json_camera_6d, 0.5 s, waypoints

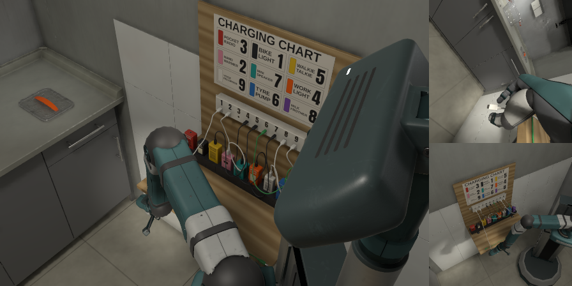R -215 248 1498, 19 52 83, -74 -48 47, 14, tips 15 26 124, 15 68 126, 7 43 74. Base. Camera 1989, 0 -74 -67
{"arm": {"position": [-0.215, 0.248, 1.498], "rotation": [-0.648, 0.703, -0.293, -0.737, -0.482, 0.474], "gripper": 0.014, "thumb": [0.015, 0.026, 0.124], "index": [0.015, 0.068, 0.126], "middle": [0.007, 0.043, 0.074]}, "base": [0.000, 0.000, 0.000]}

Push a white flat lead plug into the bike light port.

{"arm": {"position": [-0.215, 0.248, 1.498], "rotation": [-0.646, 0.706, -0.292, -0.739, -0.481, 0.472], "gripper": 0.002, "thumb": [0.015, 0.034, 0.125], "index": [0.016, 0.058, 0.126], "middle": [0.007, 0.043, 0.074]}, "base": [0.000, 0.000, 0.000]}
